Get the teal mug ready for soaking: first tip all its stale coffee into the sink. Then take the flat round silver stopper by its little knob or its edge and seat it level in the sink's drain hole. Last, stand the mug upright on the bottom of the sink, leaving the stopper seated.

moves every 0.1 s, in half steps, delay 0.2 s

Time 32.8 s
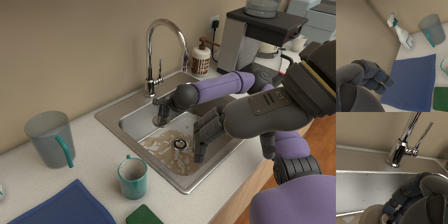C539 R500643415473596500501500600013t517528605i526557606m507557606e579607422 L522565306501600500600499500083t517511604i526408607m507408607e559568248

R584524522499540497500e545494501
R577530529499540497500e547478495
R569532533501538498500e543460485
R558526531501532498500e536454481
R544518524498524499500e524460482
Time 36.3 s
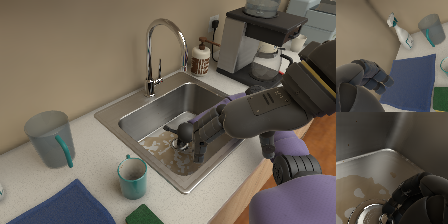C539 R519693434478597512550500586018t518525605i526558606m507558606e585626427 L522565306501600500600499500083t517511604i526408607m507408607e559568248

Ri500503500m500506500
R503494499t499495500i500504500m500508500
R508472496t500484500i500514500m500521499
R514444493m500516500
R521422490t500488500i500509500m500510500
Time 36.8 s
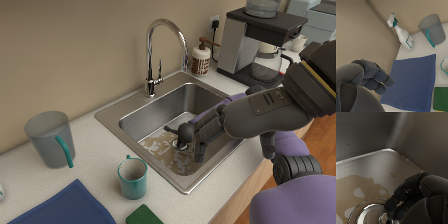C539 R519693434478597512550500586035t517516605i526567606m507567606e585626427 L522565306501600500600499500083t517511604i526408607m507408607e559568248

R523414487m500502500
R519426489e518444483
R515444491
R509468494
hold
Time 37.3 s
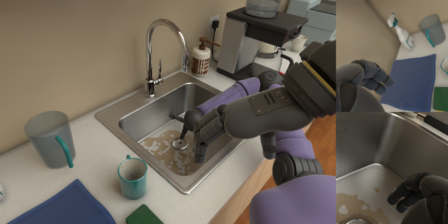C539 R523674431478597513550500587061t517502605i526579606m507579606e590608423 L523565306501600500600499500083t517511604i526408607m507408607e559568248

hold
hold
R504464498t500496500i500504500m500504500
R505428496t500486498i500516499m500516499
R507404493t500482495i500522495m500522495
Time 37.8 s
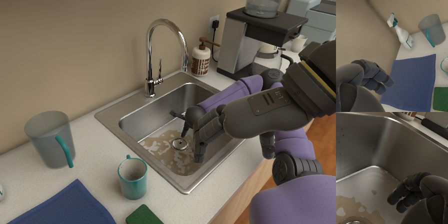C539 R524671431478597512550500586061t517502605i526579606m507579606e591605422 L522565306501600500600499500083t517511604i526408607m507408607e559568248

R505398489500496500500t500484495
R497400479500486500500t500489495i500509496m500509496
R489410469500476500500
R481436459500470500500
R476462456500466500500
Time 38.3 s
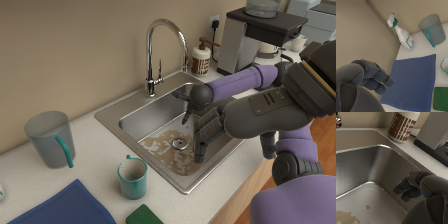C539 R524646428477597511544500590083t517482600i526600602m507600602e597596418 L522565306501600500600499500083t517511604i526408607m507408607e559568248

R475478455502464501500
R475482455502464501500
R475484455500464500500
R472484455500464500500
R472484455500464500500
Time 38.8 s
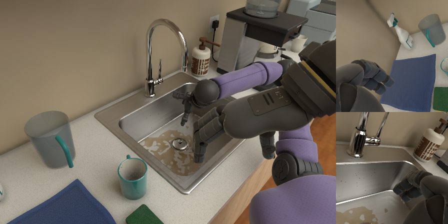C539 R516637416475597503513500599083t517480599i526600601m507600601e597594416 L522565306501600500600499500083t517511604i526408607m507408607e559568248

R475484455500462500500
R475486455499462502500
R475484455499464502500
R473484454500464500500
R472484455500464500500
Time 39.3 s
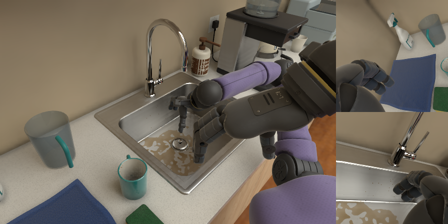C539 R508634404475597494478500597083t517480599i526600601m507600601e594594416 L522565306501600500600499500083t517511604i526408607m507408607e559568248

R472484455500464500500
R473484454499464502500
R473484454499464502500
R475484455499464502500
R474484456500464500500
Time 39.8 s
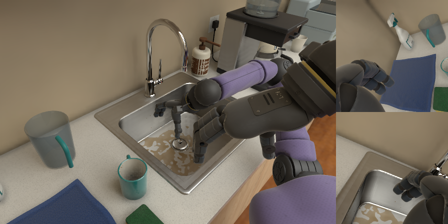C539 R500630391479597486446500584083t517480599i526600601m507600601e590592416 L522565306501600500600499500083t517511604i526408607m507408607e559568248

R472484455500464500500
R473484454499464502500
R473484454499464502500
R473484454500464500500
R473484454500464500500
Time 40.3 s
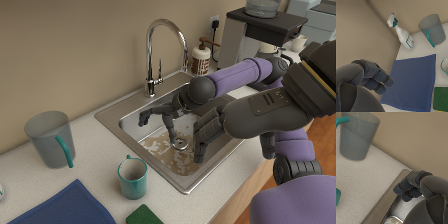C539 R492627379485597480421500561083t517480599i526600601m507600601e584591414 L522565306501600500600499500083t517511604i526408607m507408607e559568248

R473484454499462502500
R472484455499464502500
R472484455499464502500
R473484454502464501500
R473484454500464500500
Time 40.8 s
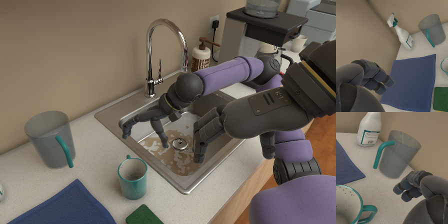C539 R484623367493597475405500530083t517480599i526600601m507600601e576588411 L522565306501600500600499500083t517511604i526408607m507408607e559568248

R475484455499466502500
R479488462499472502500
R485490471500478500500
R494492484500488500500
hold
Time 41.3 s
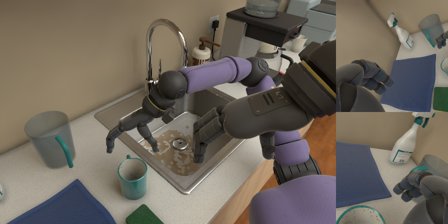C539 R477620356500597474400500500083t517480599i526600601m507600601e566588407 L522565306501600500600499500083t517511604i526408607m507408607e559568248

hold
R504524493
R506552487499500502500
R505564484
R505562484t500504503i500496503m500496503
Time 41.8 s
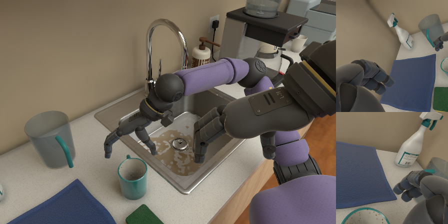C539 R477624354501597474400500497083t517480599i526601601m507601601e564588406 L523565306501600500600499500083t517511604i526408607m507408607e559568248

R504556483
R503546485t500504502i500495503m500495503
R502524489t500504502i500496502m500496502
Rt500507502i500498500m500499500
Rt500510504i500496501m500499500
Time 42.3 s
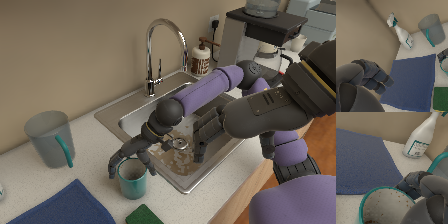C539 R477639350501597474400500497083t517483602i526596604m507596604e562591407 L522565306501600500600499500083t517511604i526408607m507408607e559568248

Rt500502501i500499501m500499501
hold
hold
Ri500495501m500495501
Ri500494501m500494501
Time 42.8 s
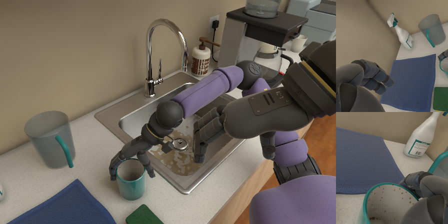C539 R477640350501597474400500497083t517487604i526594606m507594606e562591407 L522565306501600500600499500083t517511604i526408607m507408607e559568248

R504496498t500501500
Ri500502500m500494500
Rm500495500
Rm500495500
Rt500499500
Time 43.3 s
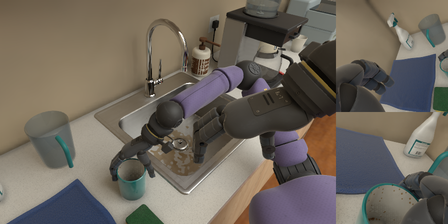C539 R477640350501597474400500497083t517488603i526589606m507589606e562591407 L522565306501600500600499500083t517511604i526408607m507408607e559568248

hold
hold
Rt500507503i500495501m500497501
Rt501523505i500484501m500491501
Rt501538503i500473499m500485501
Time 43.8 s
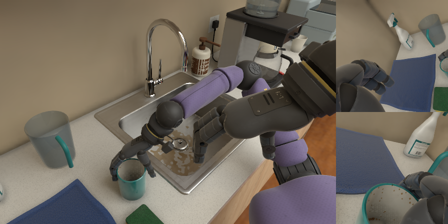C539 R477640350501597474400500497083t516486603i526589606m507589606e562591407 L522565306501600500600499500083t517511604i526408607m507408607e559568248

R503494499t501540501i500470498m500484501
R501478498i500469498m500484501
R502460497t502530500i500471499m500483501
R502452497i500471498
R504458498
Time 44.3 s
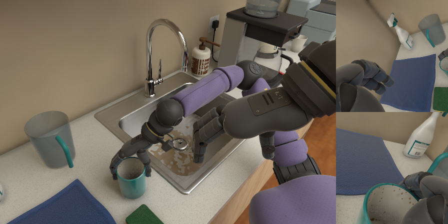C539 R477637351501597474400500497072t515499606i526587607m507587607e562591407 L522565306501600500600499500083t517511604i526408607m507408607e559568248

R502472497
R501488498
hold
hold
R509496523500512500500
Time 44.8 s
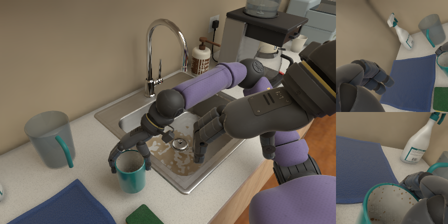C539 R477631350501597474400500497072t516499606i526587607m507587607e563589406 L522565306501600500600499500083t517511604i526408607m507408607e559568248

R515498550502524501500
R522496569502532501500
R522496576500536500500
R522498579500538500500
R522498579500536500500
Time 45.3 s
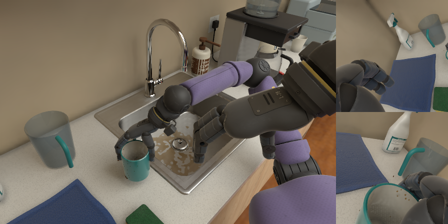C539 R480631362495597474401499515072t516499606i526587607m507587607e569590410 L522565306501600500600499500083t517511604i526408607m507408607e559568248

R520498578500536500500
R522498579502538501500t504529500m500482500
R522496579502538501500
R522496579500538500500
R522502579501538498500
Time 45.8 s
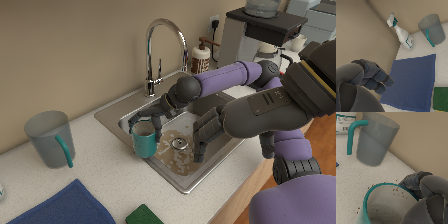C539 R485632385486596477413499549072t516499606i526587607m507587607e580595416 L522565306501600500600499500083t517511604i526408607m507408607e559568248

R522514576501536498500
R520544564502526501500
R519576551502518501500e509572530
R516594534
R514598519
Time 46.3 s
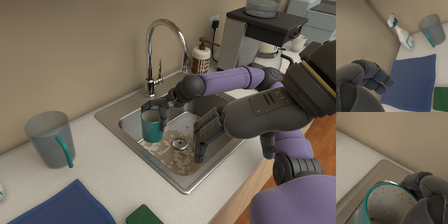C539 R490640405480596482432499573072t517499606i526587607m507586607e587603421 L522565306501600500600499500083t517511604i526408607m507408607e559568248

R512596510e508552513
R512592510e509504501
R516586513e506496499
R512584510e499508502
R507564507t502528501m500482501
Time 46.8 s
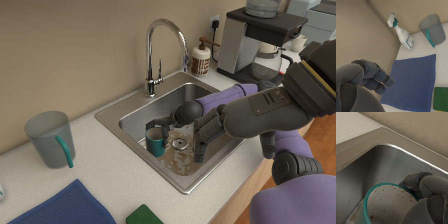C539 R493667410480596483433499574072t517499606i526587607m507586607e589619426 L523565306501600500600499500083t517511604i526408607m507408607e559568248

R507540504
R504524501
R504520498
R503510499
hold
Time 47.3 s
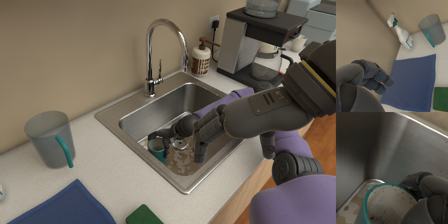C539 R494682411480596483433499574073t516498606i526586607m507586607e589621427 L522565306501600500600499500083t517511604i526408607m507408607e559568248

hold
R503500499499502497500
R504498498t502522501i500478500m500487501
R504498498t500507501i500493501m500496501
Rt500499500i500501500m500501500
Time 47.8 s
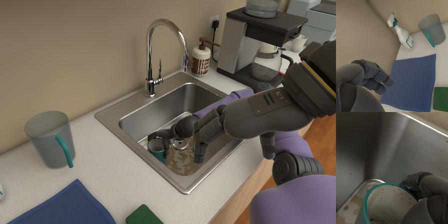C539 R494682411480596483433499574073t516498606i526586607m507586607e589622427 L522565306501600500600499500083t517511604i526408607m507408607e559568248

Rt500497500i500503500m500503500
Rt500496500i500504500m500504500
Rt501488496i500511496m500508498
Rt501488495i500511495
Rt501490495i500510495m500504498
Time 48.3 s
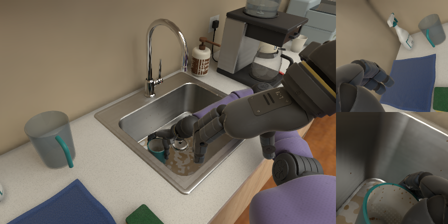C539 R494682411480597483433499575083t516491605i526591606m507591606e589622427 L522565306501600500600499500083t517511604i526408607m507408607e559568248

Rt500495496i500502498
Ri500499500
Rt500502501i500498501
Rt500503502
Rt500504502
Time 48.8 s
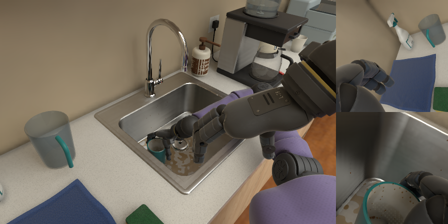C539 R494682411480597483433499575083t517480599i526598603m507598603e589622427 L522565306501600500600499500083t517511604i526408607m507408607e559568248

hold
R503492499t500497498i500504497m500504497
R506468502t500496498
R511440505
R514418507
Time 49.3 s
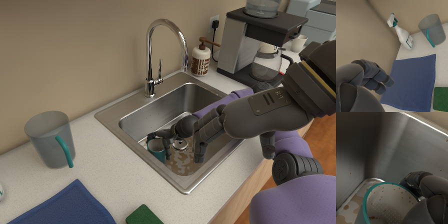C539 R494682411480597483433500575083t517482601i526599603m507599603e589622427 L522565306501600500600499500083t517511604i526408607m507408607e559568248

R514408507
R511404505
R508404503
R506404502e509470489
R506408499e503470488
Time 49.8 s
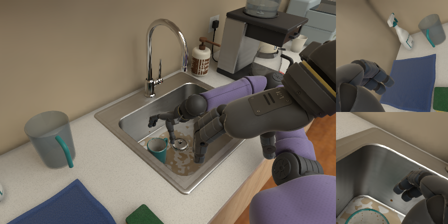C539 R497659414480597483434499575083t517480599i526601601m507601601e595609424 L522565306501600500600499500083t517511604i526408607m507408607e559568248

R504424498
R502446497
R501470498
hold
hold
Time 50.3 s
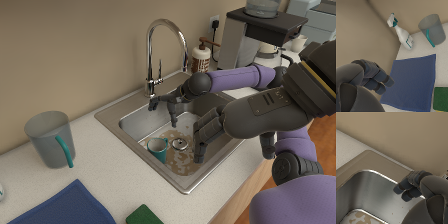C539 R497640414480597483434500575083t517480599i526601601m507601601e597602421 L522565306501600500600499500083t517511604i526408607m507408607e559568248

hold
hold
R504496498
hold
hold
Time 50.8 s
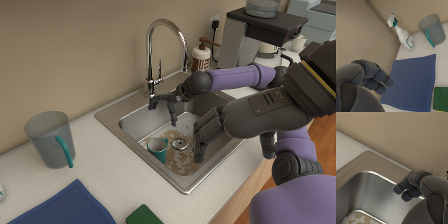C539 R497639414480597483434500575083t517480599i526601601m507601601e596602421 L522565306501600500600499500083t517511604i526408607m507408607e559568248

hold
hold
hold
hold
hold
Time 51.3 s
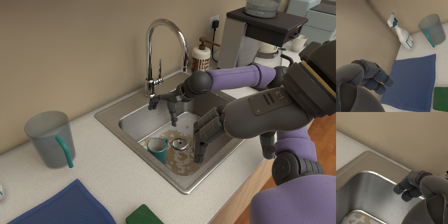C539 R497639414480597483434500575083t517480599i526601601m507601601e597602421 L522565306501600500600499500083t517511604i526408607m507408607e559568248

hold
hold
hold
hold
hold
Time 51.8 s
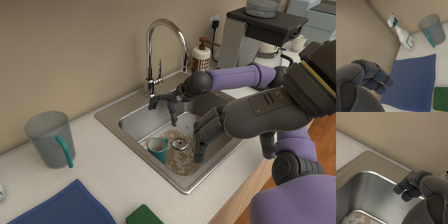C539 R497639414480597483434500575083t517480599i526601601m507601601e597602421 L522565306501600500600499500083t517511604i526408607m507408607e559568248

done
